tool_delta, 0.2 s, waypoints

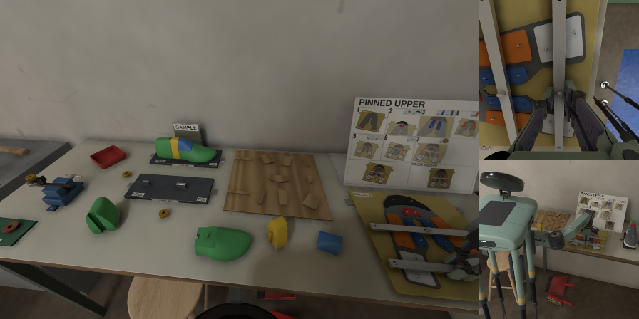R 499 458 171, 0 100 0, -10 0 -100, 18. Base. Camera 490, 0 63 77, 100 0 0

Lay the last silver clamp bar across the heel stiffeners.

R500500501500500500526 B500500500
